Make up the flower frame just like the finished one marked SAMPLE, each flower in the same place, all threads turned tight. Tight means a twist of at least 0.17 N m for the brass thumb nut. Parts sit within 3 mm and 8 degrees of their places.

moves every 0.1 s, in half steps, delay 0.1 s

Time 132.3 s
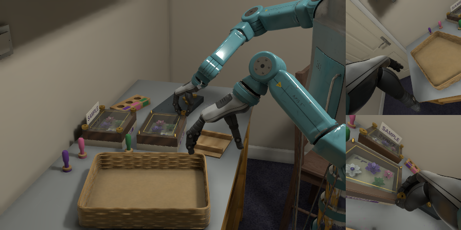C525 R508673629500600499425501566017t516532624i523562624m506564625e578590657 L522623472500600500600500508096t515512623i521394624m504394625e592609427

R498498501502614499500t501520493i499493498
R500498500502614499500
R500498500502614499500e449524419
R500498500502612499500
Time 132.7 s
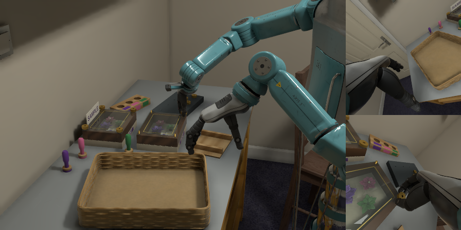C525 R508673630500600499500501600016t516532624i524562624m506564625e567597642 L522624472500600500600500508096t515512623i521394624m504394625e592609427

R500498500502608499500
R502500499500596500500t500515495i499495498m500492497
R501498497500560500500t500505499i500498500m500497499
R501498497502516499500t500499500i500501500m500501500
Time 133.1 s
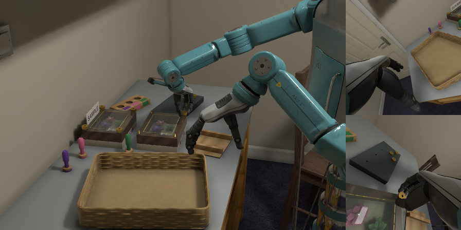C525 R508673630501600499569500572017t516532624i524563625m506565625e557600622 L522623472500600500600500507096t515512623i521394624m504394625e592609427

R497498499501462502500t500498500i500501500m500501500
R498500501501420502500t500498500i500501500m500501500e528494575
R501500502501398502500t500498500i500501500m500502500
R503502501500390500500t500497500i500502500
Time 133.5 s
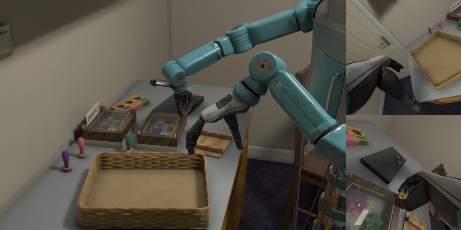C525 R508672629500600500539499592021t516530624i524564625m506567625e559600629 L523624472500600500600500507096t515512623i521394624m504394625e592609427

R502500499499388498500i500501500
R503500501499388498500e548468576
R501500502497388499500t500498500
R500500500498388501500t499500501i500501501m501498500
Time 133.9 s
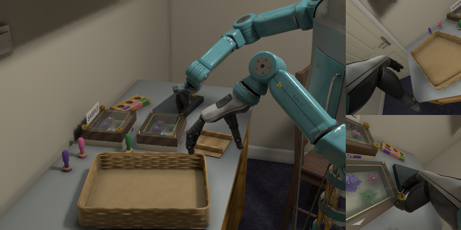C525 R508672629501600501459500591025t516527624i524566625m506568626e569595646 L522623472500600500600500507096t515512623i521394624m504394625e592609427

R501502502498386501500t499504501i500497501m501495500e555464562
R501500502498388501500t499505500i500496500m500495500
R501500502498420501500t500502500i500498500m500497500
R499500503498466501500t500507498i499498499m500498499
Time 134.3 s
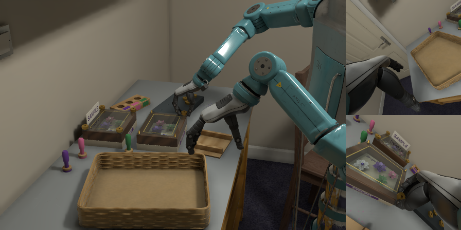C525 R509673629500600501406500534020t516529625i524564626m506564626e580588659 L523623472500600500600500507096t515512623i521394624m504394625e592609427

R497500502500524500500t501515495i499494498m500494497
R496500500500578500500t501521493i498491497m499492496
R496498500500606500500t500515495i499494498m499494497e448530450
R496498500500614500500t502517494i499493498m500494497
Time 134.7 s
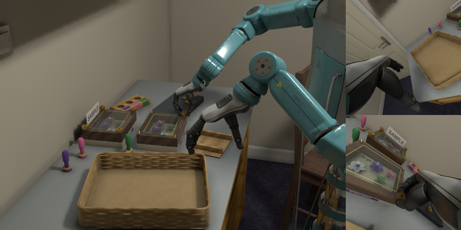C525 R509673629500600500419500558017t515531624i524562625m506563625e579589658 L523623472500600500600500508096t515512623i521394624m504394625e592609427

R496498500501616502500t503519494i499492498m500493497
R497498499501616502500t504520493i499492497m500492496e443530425
R497498502502616499500
R496498500502616499500t505521493i498490497m500490496
